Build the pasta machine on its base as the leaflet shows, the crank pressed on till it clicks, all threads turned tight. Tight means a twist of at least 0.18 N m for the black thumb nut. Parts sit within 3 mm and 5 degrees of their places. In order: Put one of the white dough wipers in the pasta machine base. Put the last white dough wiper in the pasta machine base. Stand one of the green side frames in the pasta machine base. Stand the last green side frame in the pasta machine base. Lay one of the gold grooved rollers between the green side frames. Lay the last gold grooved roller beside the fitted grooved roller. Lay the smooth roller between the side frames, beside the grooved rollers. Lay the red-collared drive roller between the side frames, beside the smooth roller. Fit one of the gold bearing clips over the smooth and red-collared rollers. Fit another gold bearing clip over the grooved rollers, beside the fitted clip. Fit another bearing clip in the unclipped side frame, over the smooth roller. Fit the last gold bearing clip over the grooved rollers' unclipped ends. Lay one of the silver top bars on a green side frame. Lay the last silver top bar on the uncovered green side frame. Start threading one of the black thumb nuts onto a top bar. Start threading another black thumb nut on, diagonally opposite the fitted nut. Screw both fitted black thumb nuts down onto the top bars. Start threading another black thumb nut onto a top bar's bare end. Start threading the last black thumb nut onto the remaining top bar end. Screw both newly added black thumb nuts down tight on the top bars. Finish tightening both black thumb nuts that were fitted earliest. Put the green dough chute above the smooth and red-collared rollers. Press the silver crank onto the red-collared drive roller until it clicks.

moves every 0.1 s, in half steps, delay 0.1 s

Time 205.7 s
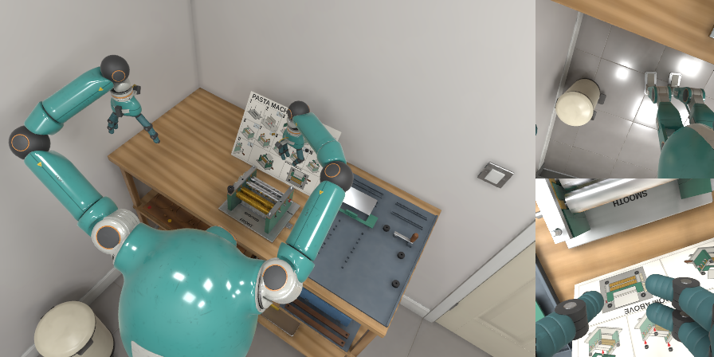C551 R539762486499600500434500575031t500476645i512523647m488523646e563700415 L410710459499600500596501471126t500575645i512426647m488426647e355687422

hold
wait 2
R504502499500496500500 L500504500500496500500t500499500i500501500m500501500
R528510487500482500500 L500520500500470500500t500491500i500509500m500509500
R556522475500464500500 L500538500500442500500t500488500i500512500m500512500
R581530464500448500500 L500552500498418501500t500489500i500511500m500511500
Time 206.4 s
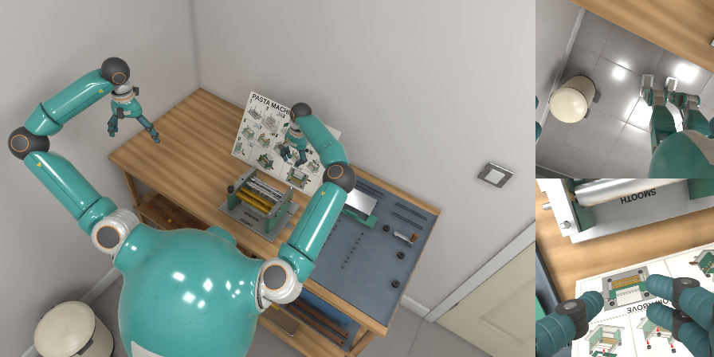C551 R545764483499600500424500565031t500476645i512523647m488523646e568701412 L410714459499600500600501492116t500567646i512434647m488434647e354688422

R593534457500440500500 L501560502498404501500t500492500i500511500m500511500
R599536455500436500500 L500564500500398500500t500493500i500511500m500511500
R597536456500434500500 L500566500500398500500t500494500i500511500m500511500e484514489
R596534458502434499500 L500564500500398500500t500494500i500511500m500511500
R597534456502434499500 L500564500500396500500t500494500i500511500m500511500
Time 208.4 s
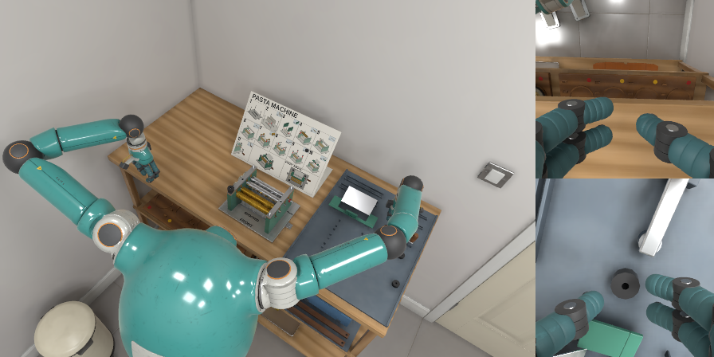C551 R638798441500600500484500401031t500476645i512523647m488523646e600725378 L410762460501600500419501558025t500522644i512480646m488480646e347699420

hold
hold
hold
hold
R501518502
R502534503
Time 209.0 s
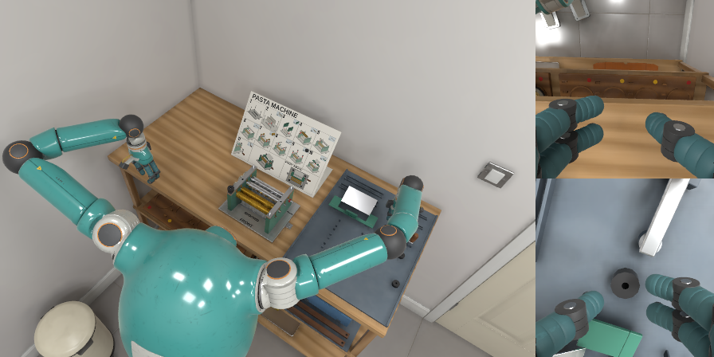C551 R637798441500600500485500401031t500476645i512523647m488523646e600725378 L410762460501600500419501558030t500524645i512477647m488477647e347699420

R501536504
R501526502
R500516500
hold
hold
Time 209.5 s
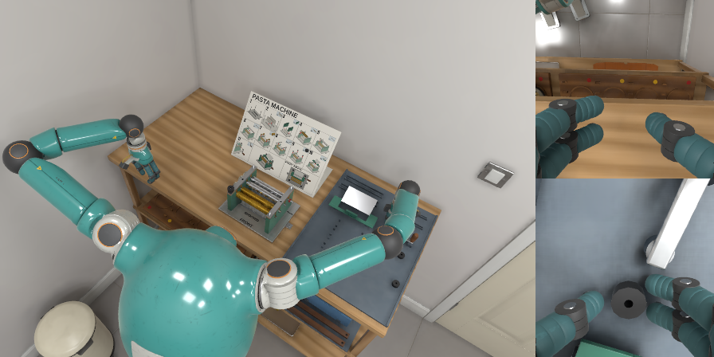C551 R638806442500600500485500401031t500476645i512523647m488523646e600728380 L410762460501600500419501558030t500524645i512477647m488477647e347699420

hold
Rt500505500i500494500m500496500
hold
Rt500505500i500494500m500496500
Rt500505500i500494499m500496500
Rt500505500i500494499m500496500
Rt500501500i500497500m500496500
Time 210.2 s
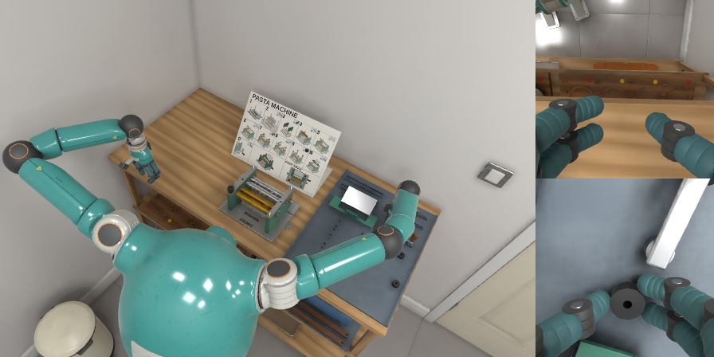C551 R638806442500600500485500401019t500481646i512517647m488519646e600728380 L410762460501600500419501558030t500524645i512477647m488477647e347699420

Rt500504498i500497499m500498499
Rt500513494i500491496m500492497
Rt500520491i500485494m500487495
Rt500521490i500484493m500485494
R495486504500496500500t500519491m500484494
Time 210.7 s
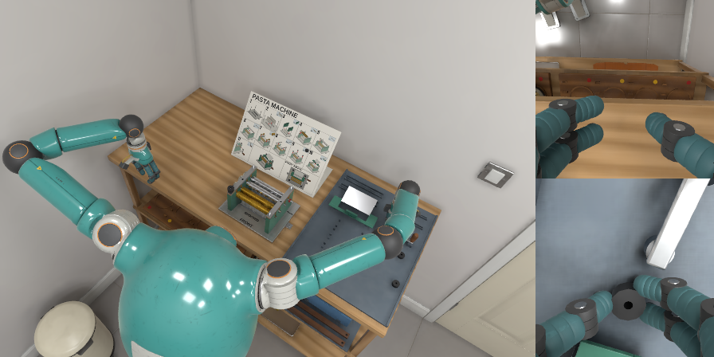C551 R638805442500600500485500401014t500485645i512515646m488518646e600728380 L410762460501600500419501558030t500524645i512477647m488477647e347699420

R490462510500488500500
R475450526502466499500
R449458549500434500500
R431468565500412500500
R425474569499404498500
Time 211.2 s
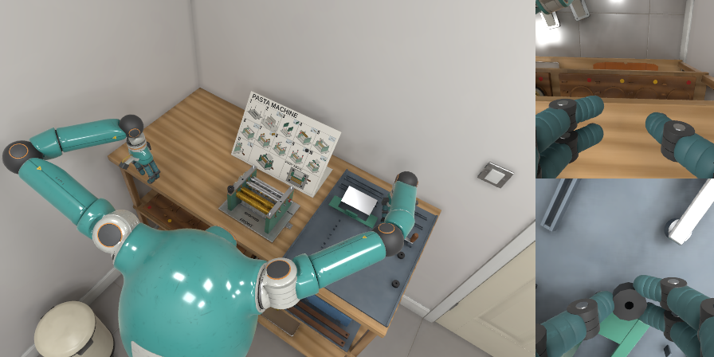C551 R632797447500600500511500401014t500485644i512514646m488517646e599725382 L410762460501600500419501558030t500524645i512477647m488477647e347699420

R422474566499404498500e477486542
R420472560500402500500e477484540
R420470553500402500500
R417470545500400500500
R415474537500400500500
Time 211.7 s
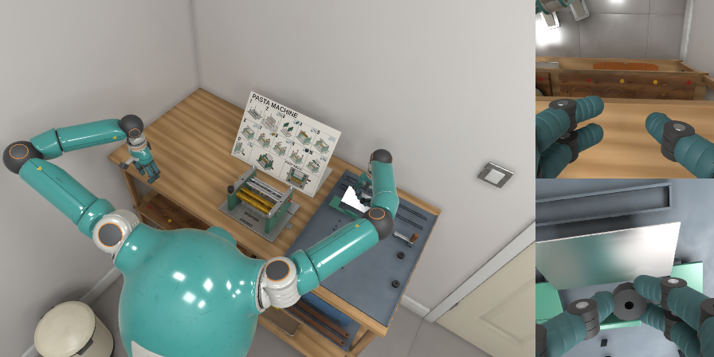C551 R609789466500600500589500455014t500485644i512514646m488517646e592721394 L410762460501600500419501558030t500524645i512477647m488477647e346700420

R414474532500402500500
R411472525500402500500
R410472518500402500500
R409472509500402500500
R407472503500402500500e489482508
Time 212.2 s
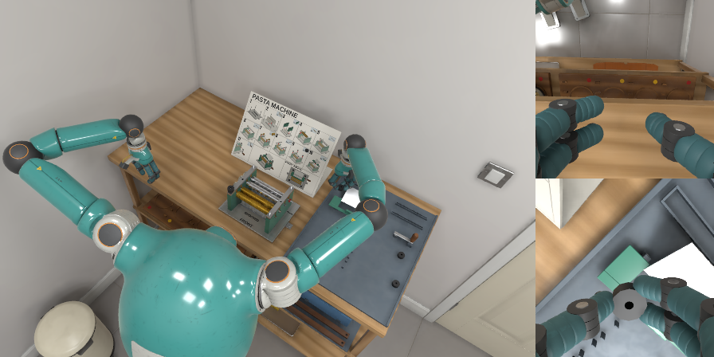C551 R587782472500600500594500535014t500485644i512514646m488517646e589719397 L410762460501600500419501558030t500524645i512477647m488477647e346699420

R404474495500400500500e489480508
R402472489500402500500
R401474482498402501500
R403472478498404501500
R412476476500414500500
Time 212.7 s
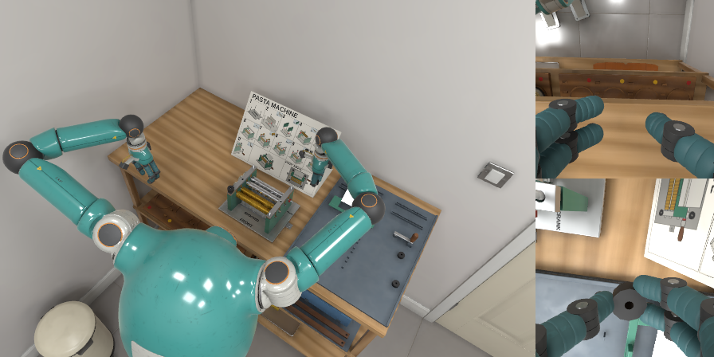C551 R559774470500600500520500598014t500485644i512514646m488517646e586714400 L410762460501600500419501558030t500524645i512477647m488477647e347699420

R423480478500426500500
R446486485500448500500
R475494494498476501500
hold
hold
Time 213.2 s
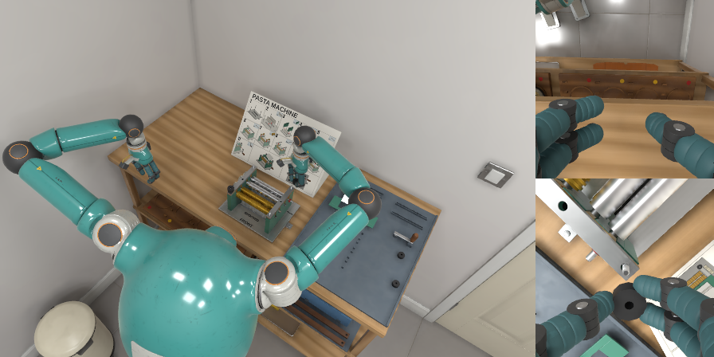C551 R545770466500600500473500596014t500485644i512514646m488517646e584713402 L410762460501600500419501558030t500524645i512477647m488477647e347699420

hold
hold
R489502496500484500500
R480506493500472500500e495496504
R484510495502478499500
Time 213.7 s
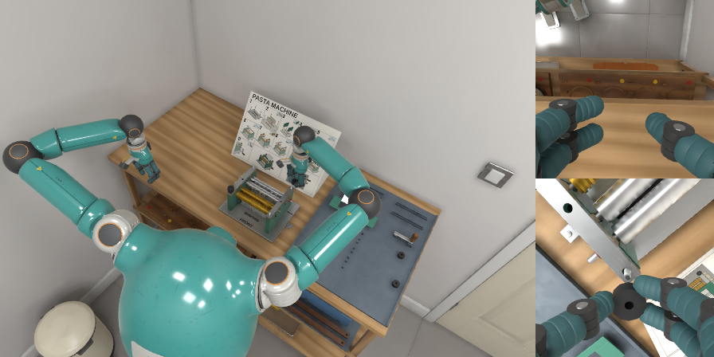C551 R543771465500600500463500593014t500485644i512514646m488517646e584713402 L410762460501600500419501558030t500524645i512477647m488477647e347699420

R492512499502490499500
R497516500
R500514500
R500510500
hold
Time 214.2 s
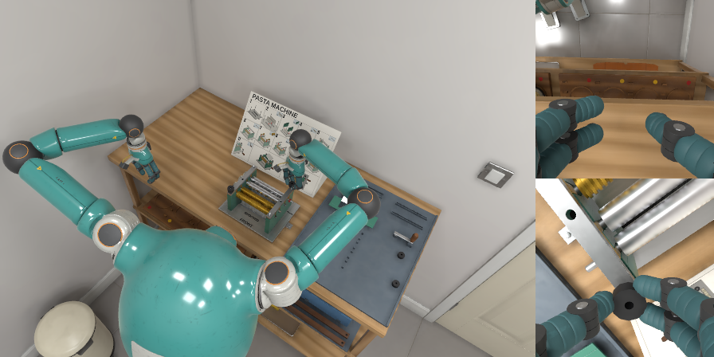C551 R541774465500600501459500591014t500485644i512514646m488517646e584714403 L410762460501600500419501558030t500524645i512477647m488477647e347699420

Rt500518492m500483493
hold
L506500501
R500502500 L530502500500502500500
R500506500 L560504500500504500500
R503510500 L587508499500506500500
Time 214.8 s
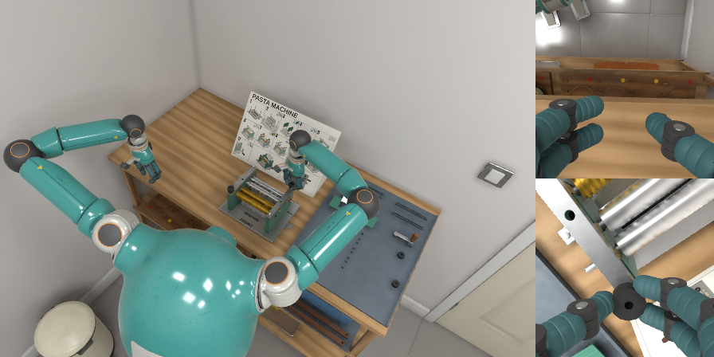C551 R541774465500600501459500591014t500485644i512514646m488517646e584714403 L414762460501600500419501559030t500524645i512477647m488477647e351696424

R503510500500508500500 L604508502500506500500
R500506500498546501500 L608508501500506500500e594452562
R498502501498588501500 L610508500500506500500
R498500501501608502500 L607508499500506500500
R498500501501612502500e496486498 L608508501502506499500
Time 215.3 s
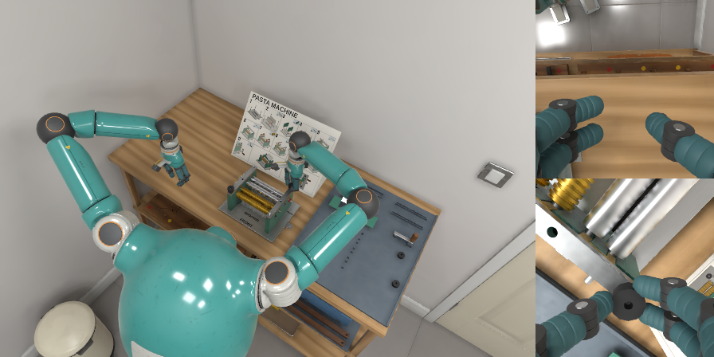C551 R541776465500600500500500600014t500484645i512514646m488517646e583714403 L441765460500600499423500563030t500524645i512477647m488477647e376685440

R498500501500612500500 L608508501502506499500
R497500502498612501500 L607508499502506499500
R498502504500612503500 L607510499499506498500
R498500504501612502500 L607508502499506498500
R498500504500612500500e494486502 L593506500500504500500
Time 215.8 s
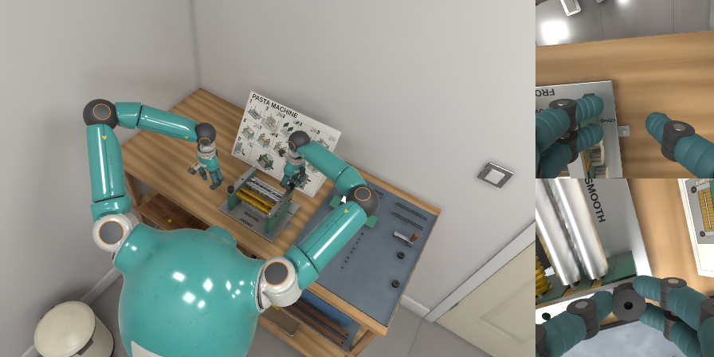C551 R541776465500600500581500559014t500484645i512514646m488517646e582712403 L468767460500600500426500567030t500524645i512477647m488477647e399683448

R498500504500614500500 L574506499502504499500
R501500504501612502500 L543504500
R501500504501612502500
R501500504500614503500e494486499
R501500504500612503500
